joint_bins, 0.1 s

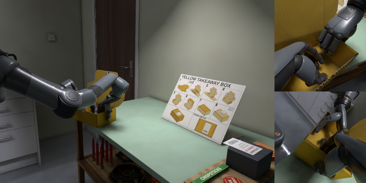R joints 46 32 -35 77 86 -87 -70, 587 -97 837, 1 0 -100, -28 96 0, 26, tips 17 29 122, 26 72 124, 6 71 124, -15 77 121. L joints 41 51 -68 112 36 -39 91, 532 -17 838, -17 -63 -76, -98 8 16, 26, tips 17 -26 124, 25 -68 125, 6 -69 125, -15 -69 121. Torso joints 632. Base. Camera 56 -1101 1261, 58 78 -23, 80 -60 2

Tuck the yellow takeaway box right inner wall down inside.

128 128 128 128 128 128 128 21 128 129 128 128 127 128 128 128 128 128 127 128 128 128 128 128 128 128 128 69 128 128 128 128 128 128 128 128 128 128 128 128 128 128 128 128
